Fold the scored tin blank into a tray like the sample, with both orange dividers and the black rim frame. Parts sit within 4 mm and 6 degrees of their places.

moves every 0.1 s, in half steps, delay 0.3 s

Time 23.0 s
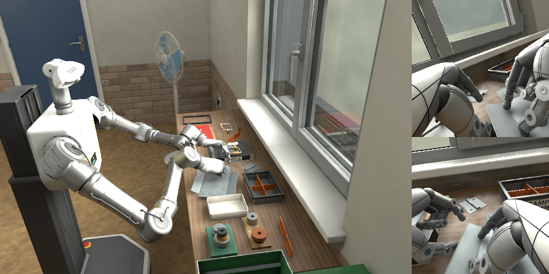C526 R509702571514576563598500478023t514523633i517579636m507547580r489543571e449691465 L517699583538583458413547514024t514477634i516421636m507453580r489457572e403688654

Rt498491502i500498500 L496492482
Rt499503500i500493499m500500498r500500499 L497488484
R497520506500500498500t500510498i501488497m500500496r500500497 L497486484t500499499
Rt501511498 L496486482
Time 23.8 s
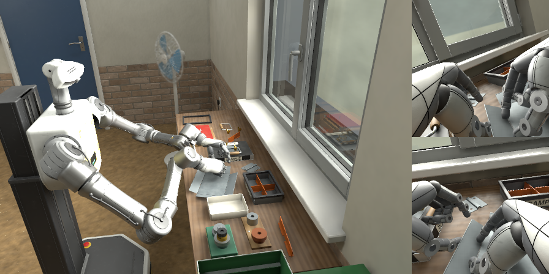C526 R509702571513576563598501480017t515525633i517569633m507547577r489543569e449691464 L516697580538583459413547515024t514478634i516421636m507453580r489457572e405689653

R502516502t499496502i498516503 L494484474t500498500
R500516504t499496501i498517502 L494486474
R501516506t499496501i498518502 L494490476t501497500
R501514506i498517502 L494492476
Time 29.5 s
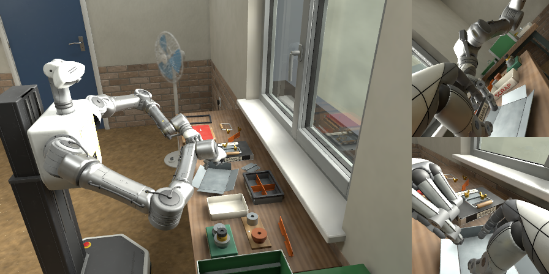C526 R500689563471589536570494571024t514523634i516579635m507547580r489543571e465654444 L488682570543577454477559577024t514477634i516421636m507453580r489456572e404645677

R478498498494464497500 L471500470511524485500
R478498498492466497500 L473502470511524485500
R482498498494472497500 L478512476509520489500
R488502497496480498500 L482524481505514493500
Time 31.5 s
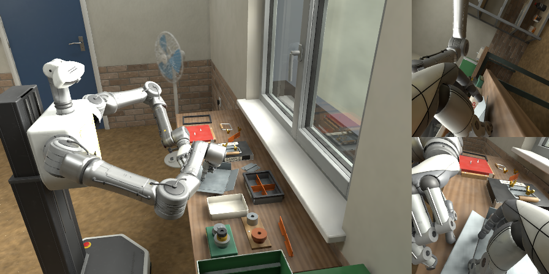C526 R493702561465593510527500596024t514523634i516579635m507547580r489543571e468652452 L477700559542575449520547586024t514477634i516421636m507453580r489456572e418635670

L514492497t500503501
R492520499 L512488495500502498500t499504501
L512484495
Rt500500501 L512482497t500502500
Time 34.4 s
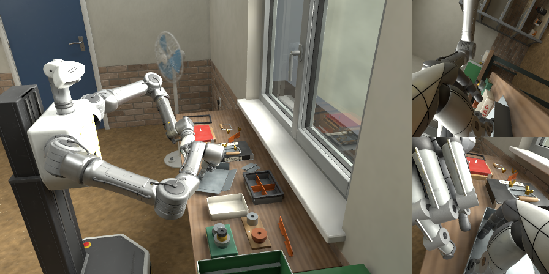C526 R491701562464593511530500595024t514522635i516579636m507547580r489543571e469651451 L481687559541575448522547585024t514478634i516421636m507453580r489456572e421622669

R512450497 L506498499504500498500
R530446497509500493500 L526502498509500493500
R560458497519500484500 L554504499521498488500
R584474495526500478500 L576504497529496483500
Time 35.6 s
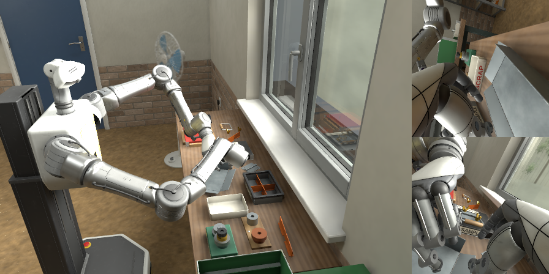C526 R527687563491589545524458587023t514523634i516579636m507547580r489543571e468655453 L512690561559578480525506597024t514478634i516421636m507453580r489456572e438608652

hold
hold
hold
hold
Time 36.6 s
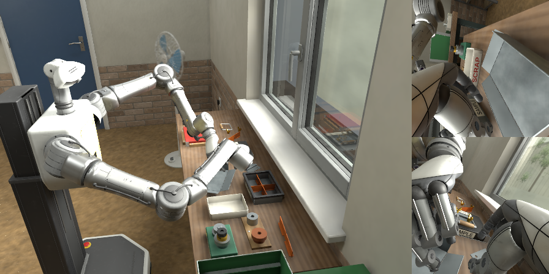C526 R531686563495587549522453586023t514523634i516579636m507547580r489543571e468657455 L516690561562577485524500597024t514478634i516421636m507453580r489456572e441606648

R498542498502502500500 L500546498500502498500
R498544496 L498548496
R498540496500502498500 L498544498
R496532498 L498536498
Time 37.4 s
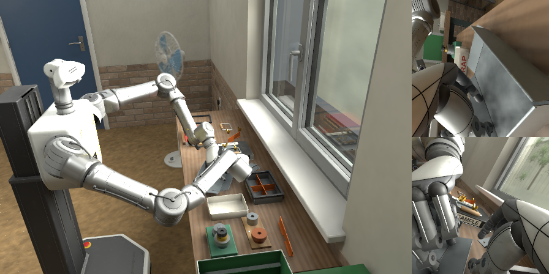C526 R531699563496587549524453585023t514523634i516579636m507547580r489543571e465664457 L516703561563576484525500597024t514478634i515423635m507453580r489457572e442619648

R480496506 L506516499t500498500i501502500r500500499
R481494508t500500501 Lt500493499i501506499m500500497r500500497
R483492508 Lt501490499i502509499
R481488508 Lt501490499m500500496r500500497
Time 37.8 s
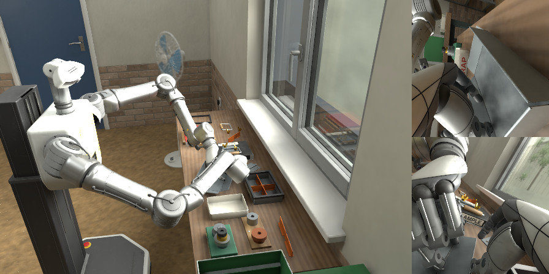C526 R529699563497587549523453585024t514523634i516579636m507547580r489543571e464665455 L516703560562576482526501596024t514478634i515423635m507453580r489457572e442619649

R481488508t501504499 Lt501490499i502509499m500500497r500500497
R479488508t501505499e501492492 L508518503t500494499i501506500m500500497r500500497
R479488508t501506499e501492490 L508518503t500497499i501503500m500500497r500500497
R479490508e499496492 Lt499500500i501501500m500500497r500500497
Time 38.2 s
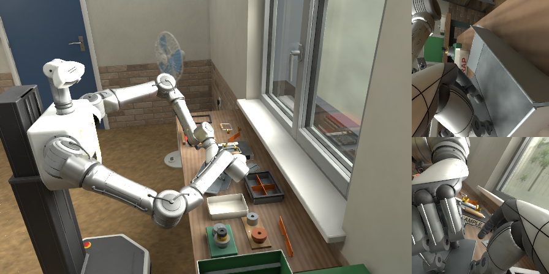C526 R528698563497587549522453585028t513519635i516579636m507547580r489543571e464665455 L515703560562576482527501596019t514475634i516425634m507453577r489456569e442619648

R479492508t501505499e499498492 L508516505t499503501i501499501m500500497r500499498
R477490510 L507514505t499504501i500498501m500500499r500499500
R475490510t501505499 Li500498501m500500502r500499502
R475492510t501505499 L508514503t499506501m500500504r500500503
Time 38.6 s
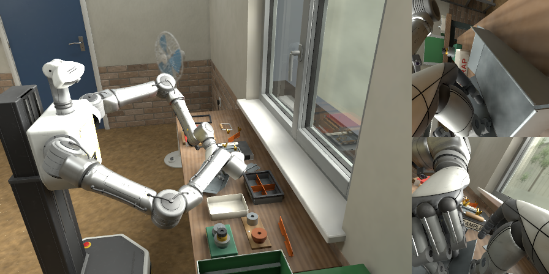C526 R526695563497587549523453585025t514521634i516579636m507547580r489543571e465663453 L515703560562576482527501596014t515470633i516426634m507453573r489456565e442619648

R475496510t501506499 L508512503i500497501m500500504r500501503
R477496508 Lm500500503r500501503
L510510501m500500502
Li500497501m500500502r500500502
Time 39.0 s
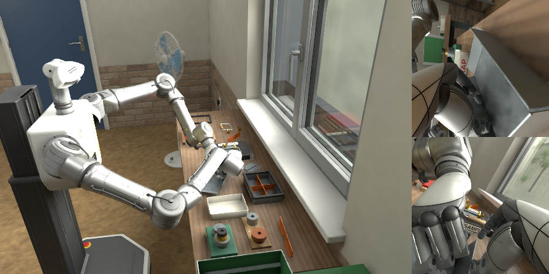C526 R523694564497587549523453585025t514522634i516579636m507547580r489543571e465663451 L514703561562576482527501596014t515470632i517426634m507453574r489455566e442619649

hold
Rt501506500
R489500507 Lm500500501
R487500507
R485500507 L510510501r500500501
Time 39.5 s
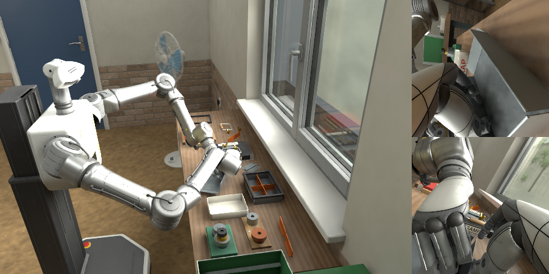C526 R521693565497587549523453585024t514522634i516579636m507547580r489543571e464662450 L514703561562576483526501596015t515470632i517426634m507453578r489456569e442619649

hold
R490502505 L510508501
R504500500 L504500502i500496501
R516494495502504502500 L500488502502500500500
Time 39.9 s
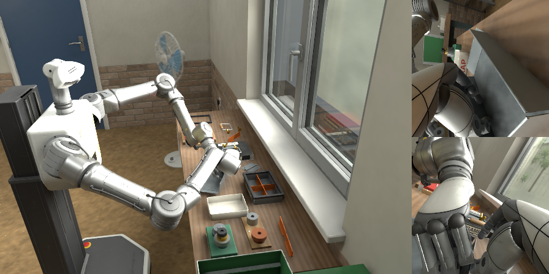C526 R521693565497587549523453585024t514522634i516579636m507547580r489543571e464662450 L514703561562576483526501597015t515470632i517426634m507453578r489456570e441619649

R514476495 L498466498t499505501
R504456496t500498500 L494444499
R493444491500506500500t499496500 L490432499498496504500t500502501m500500502r500500501
R492446481500514502500t499495500 L490434499493490511500
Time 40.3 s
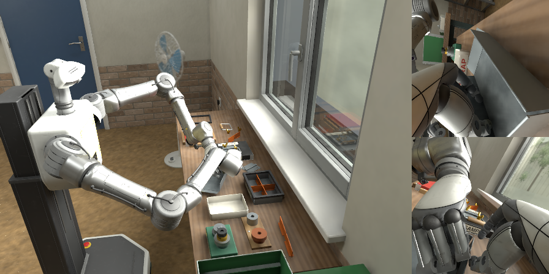C526 R523693564497587550525453585019t515528634i516579636m507547580r489543571e464662450 L514702561562577483526500597021t514475633i517422635m507453578r489456570e441618650

R491464471502520502500 L486454497489484517500
R491484465502524502500e482498451 L484478497488480523500
R488496461504526502500 L482492500486478525500
R487498461504526502500 L482496500486476523500
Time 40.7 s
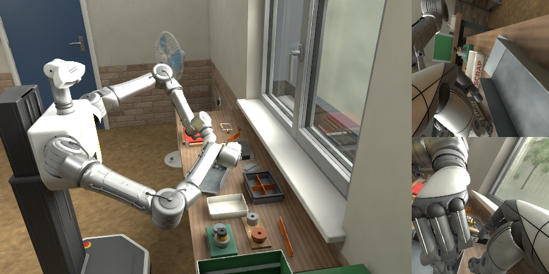C526 R523682562500587550531453582023t514524634i516579636m507547580r489543571e465657446 L512688561559579484521505598023t514477634i517422635m507453580r489456571e439606650

R485500463504526502500 L482498500486476523500
R487500463502526502500 L482498500486476523500
R487500463502526502500 L482496500486476523500
R487500463504528500500 L482498500486476523500
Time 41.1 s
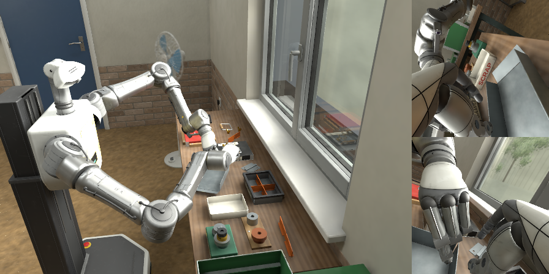C526 R521681554507586551545451575024t514523634i516579636m507547580r489543571e460661436 L509687561548586484505515599023t514477634i517422635m507453580r489456571e437605652

R487502463504528500500 L482500498486478523500
R487502465502526502500 L484498495486478523500
R485502469502526502500 L486498495486476523500
R483500471502526502500 L487498493486476523500
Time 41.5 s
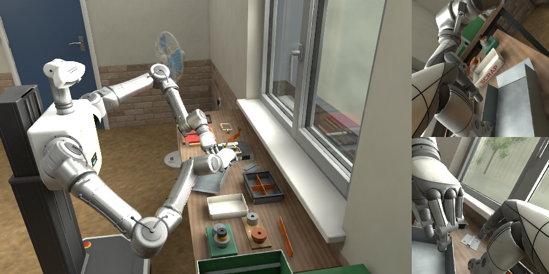C526 R519681545518584550561450562024t514523634i516579636m507547580r489543571e451673432 L504687561533593482481526595023t514477634i517422635m507453580r489456571e435608655

R482500474502528502500 L487498491486476523500
R482500476502528502500 L487498489488476523500
R480502478502526502500 L489500487488476523500
R480502480500526502500 L491500485486478523500
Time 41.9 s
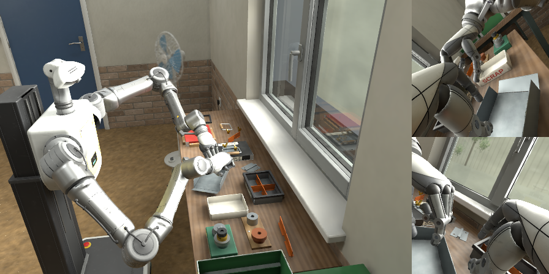C526 R516680538527584548573450547024t514523634i516579636m507547580r489543571e443684432 L501687559520595476459530586023t514477634i517422635m507453580r489456571e433612658

R478500482500526502500 L492500483486478523500
R476500484502526500500 L494498480486476523500
R475502486502526500500 L494500478486476521500
R473502490502528502500 L494500478486476521500
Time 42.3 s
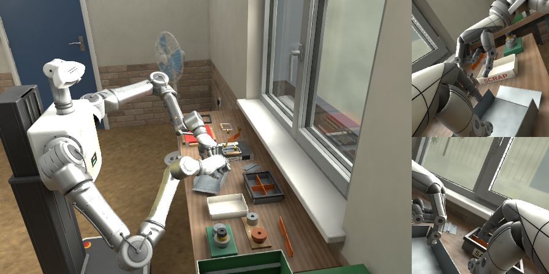C526 R513681533535583543581450530024t514523634i516579636m507547580r489543571e436693435 L499687556507595469440529574023t514477634i517422635m507453580r489456571e432619660

R473500492502528502500e487524535 L496500476486476523500
R473500492500526502500e491520535 L498500474486476523500
R473502490500526502500e489522539 L498500474486476523500
R473502492502526504500 L496500474486476523500
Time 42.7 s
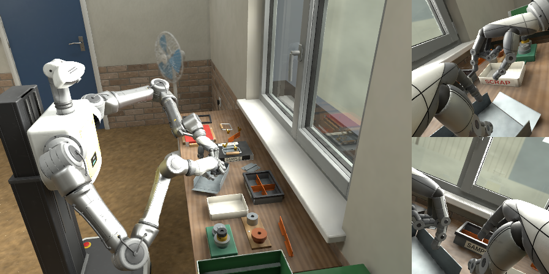C526 R508681530542582538585450514024t514523634i516579636m507547580r489543571e430701442 L497687552498592461425525561023t514477634i517422635m507453580r489456571e432628660

R473500492500526504500 L496500474486476523500
R473500494500526502500 L496500474486478521500
R473504494500524502500 L496502474488478521500
R477512494500522502500 L496506478490480519500
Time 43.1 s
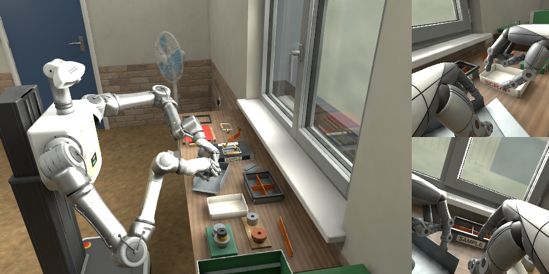C526 R502681527548582530587451493024t514523634i516579636m507547580r489543571e427706449 L497687545489585449410514542023t514477634i517422635m507453580r489456571e434636658

R484526497500516502500 L496510482491486515500
R490534499500510502500 L497514490495490508500
R494524499e488506497 L497512494
Re499498494 L498504498
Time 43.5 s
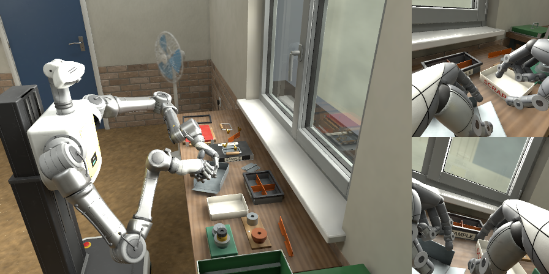C526 R498682525552582522585452477024t514523634i516579636m507547580r489543571e424710457 L496688540485578439404502527023t514477634i517422635m507453580r489456571e435644655

hold
hold
R498516502 L498518500
R498534500 L498538500500502500500
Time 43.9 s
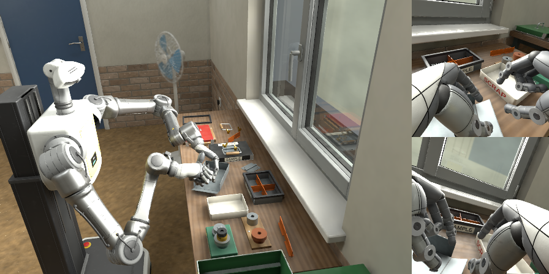C526 R497687524552583521584453474024t514523634i516579636m507547580r489543571e421712458 L496690539485577438403500523023t514477634i517422635m507453580r489456571e434648654

R500542500498502500500 L496548500
R500542500 L496550498
R498540500e481506486 L498546500498502500500
R498532500e485504487 L498538500
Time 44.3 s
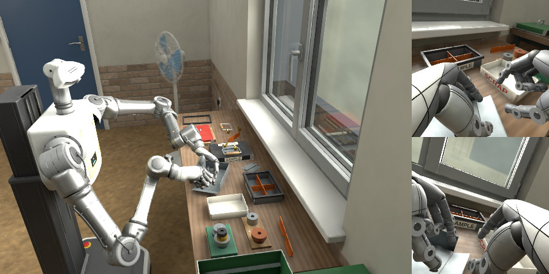C526 R497692525552583520585453475024t514523634i516579636m507547580r489543571e418713457 L496695539484577438403500524023t514477634i517422635m507453580r489456571e434651653

R501520506e494502499 L498522500
R503510512e503500510
R507504515e509500515 L500520498
R508500517e511500515 L500520496t500502500
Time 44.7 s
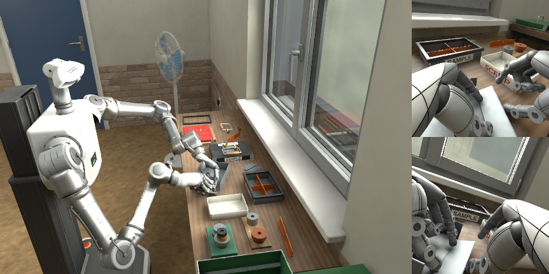C526 R497699525552583519584453474024t514523634i516579636m507547580r489543571e414714455 L495702539483576437403500526023t514476634i517422635m507453580r489456571e432656652

R505496516t500498501 L497520494
R503492514
R503490514
R501488514 Lt500501501
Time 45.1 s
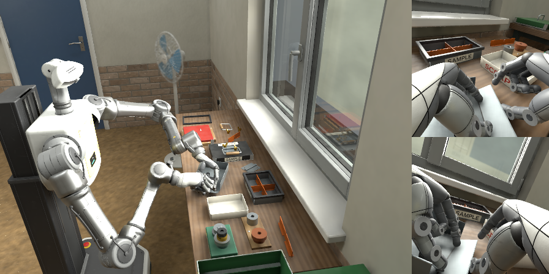C526 R498700527552583519585453475023t514524633i516579636m507547580r489543571e415714456 L496702539482576437403499526023t514476634i517422635m507453580r489456571e433655652

R501486516 Li500498501
R503486516
R503486516t500501500 L496520496i499498501
R502486520 L496518496t500501501i499497501
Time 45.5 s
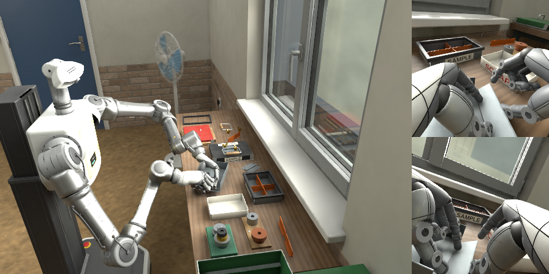C526 R498698528552583519585453476025t514522634i516579636m507547580r489543571e416714457 L496702539483576438403499525023t514477633i517423635m507453580r489456571e433656652

R502484522t501503500
R504486522t501503500 L493518495
R504490520t501503500 L493516493i499497501
R504492518 L493516493i500498501
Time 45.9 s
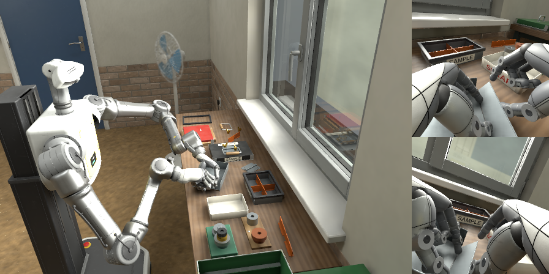C526 R499696529552583519585453476026t514521634i516579636m507547580r489543571e418713459 L496702540484576437403500525023t514477634i516423635m507453580r489456571e432656653

R504492518t501503500 L493514493t499504501
R506492518 L493514493
Li501500500
Rt501504499 L493514491t499505502
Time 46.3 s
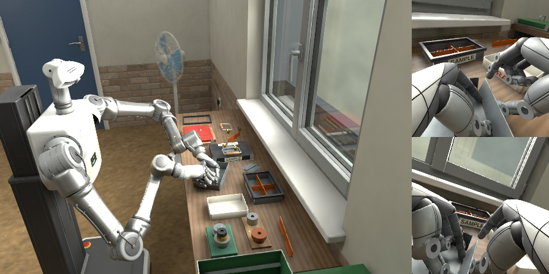C526 R499694533552583519585453475025t514522634i516579636m507547580r489543571e420713463 L496702541484576437403500525022t514475634i515420636m507453580r489456571e432655653

Rt501505499 Lt499506502
Li502501499
Lt499507501
R501496508t501506499 L493514491
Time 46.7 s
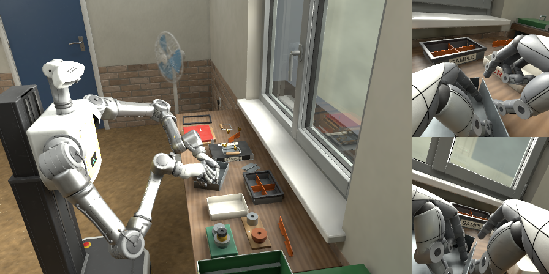C526 R500694534552583519585453475026t514521634i516579636m507547580r489543571e421713465 L496702541483576437403500525022t514475634i515420636m507453580r489456571e432655653

R501496512 Lt499508501i501502500
Lt499508500
R501496506t501506499 L493512491t499509500i501502500
R499496494504498500500e503498488 L494504497500496498500i501502500
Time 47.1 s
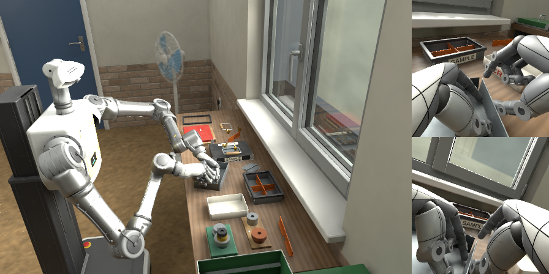C526 R500694535552583519585453475025t514521634i516579636m507547580r489543571e421713465 L497702541483576438403499525022t514475635i516420635m507453580r489456571e432654653

R497492484504496500500t501507499e502496476 L496492502500494498500i501502500
R498482482t501505500 L496468504
R503474486502498500500t500498501 L497446506500498498500t500501500
R523472470504496504500t499496501 L494442523500496498500t501495500i499499501
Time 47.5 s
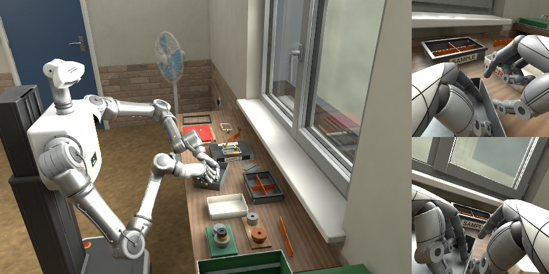C526 R500694534552583520585453476021t514525633i516579636m507547580r489543571e421713464 L497702542484576437403499524025t514478634i517421635m507453580r489456571e432655654

R547478446509494507500t499495500 L492450543498492500500i499499500
R564486430511494509500 L487466557498490500500t501495500
R572494423513492511500e518472434 L485478562498490500500e458476544
R573496419513492511500e518468428 L486484566496490500500e456478544
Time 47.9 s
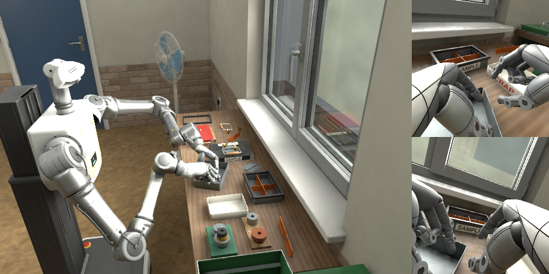C526 R502689530550583523586455477021t514526634i516579636m507547580r489543571e423711461 L496693544487576437402500521028t513482634i517422635m507453580r489456571e430651657

R573496417513492511500e516466434 L488486565496490500500
R573498417513492511500e517466440 L488486565496490500500
R575498417515492511500e519462442 L486488566498490500500
R575498417515492511500 L486488566498490500500
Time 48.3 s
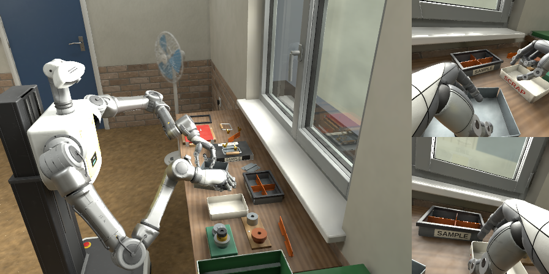C526 R519688513540585534591465479024t514522634i516579636m507547580r489543571e427705447 L494687559492575434401500512024t514477635i516421635m507453580r489456571e421646667

R575498417513492511500 L488486563498490500500
R573500419513492511500 L486486566496490500500
R575498419513492511500 L486486566496488500500
R575498417513492513500 L486486566498488500500
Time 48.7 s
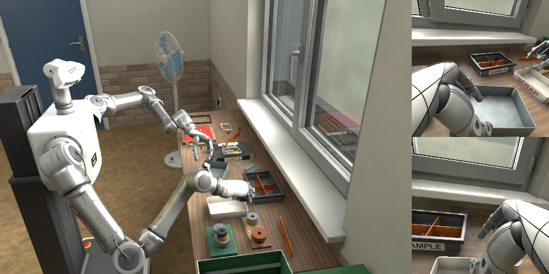C526 R535688496530584546595476482024t514522634i516579636m507547580r489543571e431697435 L491684574498574432400501504024t514477635i516421635m507453580r489456571e410642675

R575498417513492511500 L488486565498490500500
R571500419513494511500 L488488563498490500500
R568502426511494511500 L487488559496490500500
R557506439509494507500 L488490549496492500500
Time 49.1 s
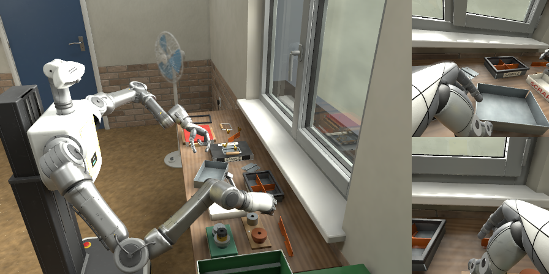C526 R549688482519582555598486487024t514522634i516579636m507547580r489543571e438685427 L489682586503572431400501497024t514477635i516421635m507453580r489456571e397637681

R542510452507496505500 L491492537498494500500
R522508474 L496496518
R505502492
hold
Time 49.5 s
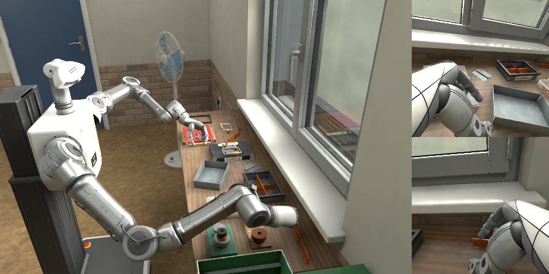C526 R563688467510577563599494492024t514522634i516579636m507547580r489543571e447673426 L487679599508570429401500489024t514477635i516421635m507453580r489456571e387630685

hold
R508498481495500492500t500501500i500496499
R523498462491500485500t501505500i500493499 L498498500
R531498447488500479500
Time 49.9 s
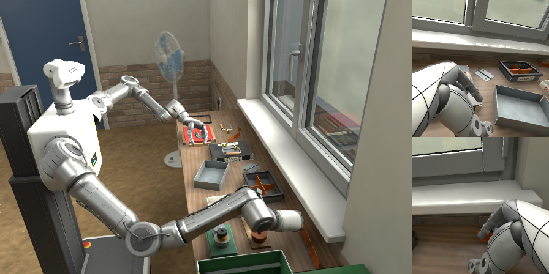C526 R566689464508577564600496492024t514522634i516579636m507547580r489543571e450670427 L487679602509570429401500488024t514477635i516421635m507453580r489456571e385629685

R535498443486500477500
R531498447488500479500t501503500i500497500
R525498460490500483500
R512496479t500502500
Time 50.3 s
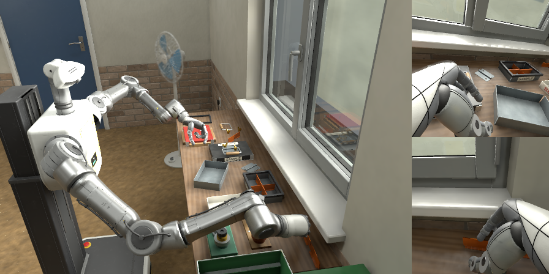C526 R572690455517579558598484493017t515527634i517573635m507547580r489543571e451669427 L487679602509570429401500488024t514477635i516421635m507453580r489456571e385629685

Ri500498500
R498498498t501511498i502488497m500500498r500500498
Rt500501500i499500500m500501500r500500501
R496498500498500498500t500504499i500496499r500500499
